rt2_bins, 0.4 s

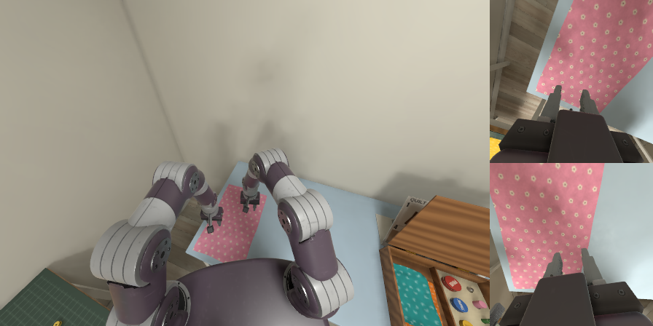R 452 -97 130, -1 0 -100, -20 -98 1, 39. L 388 91 142, 0 0 -100, -20 -98 0, 38. Base. Camera 23 -11 940, 68 -9 -73, -14 -99 0

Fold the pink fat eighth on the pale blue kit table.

0 118 124 122 130 128 182 150 147 131 123 128 128 182 151 128 128 128
